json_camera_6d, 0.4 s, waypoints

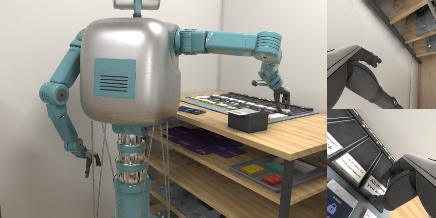R 581 0 1490, 15 97 18, 83 -22 51, 17, tips 15 25 124, 15 69 125, 6 45 63. L -366 315 1600, 4 94 35, -33 34 -88, 96, tips 15 12 123, 21 -106 124, 4 -106 125. Base. Camera 1200, 1 -97 -22
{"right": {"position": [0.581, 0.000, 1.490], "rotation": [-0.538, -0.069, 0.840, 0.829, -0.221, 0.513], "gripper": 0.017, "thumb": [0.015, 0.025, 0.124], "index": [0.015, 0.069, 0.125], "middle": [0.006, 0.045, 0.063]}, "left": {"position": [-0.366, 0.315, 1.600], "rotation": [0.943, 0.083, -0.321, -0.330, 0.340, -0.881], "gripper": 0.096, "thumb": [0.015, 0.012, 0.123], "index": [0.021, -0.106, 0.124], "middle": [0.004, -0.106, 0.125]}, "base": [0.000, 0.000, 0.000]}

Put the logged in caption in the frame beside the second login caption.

{"right": {"position": [0.581, 0.002, 1.490], "rotation": [-0.539, -0.096, 0.837, 0.839, -0.150, 0.523], "gripper": 0.021, "thumb": [0.015, 0.021, 0.124], "index": [0.015, 0.072, 0.125], "middle": [0.006, 0.044, 0.063]}, "left": {"position": [-0.366, 0.315, 1.600], "rotation": [0.943, 0.083, -0.321, -0.330, 0.339, -0.881], "gripper": 0.096, "thumb": [0.015, 0.012, 0.123], "index": [0.021, -0.106, 0.124], "middle": [0.004, -0.106, 0.125]}, "base": [0.000, 0.000, 0.000]}
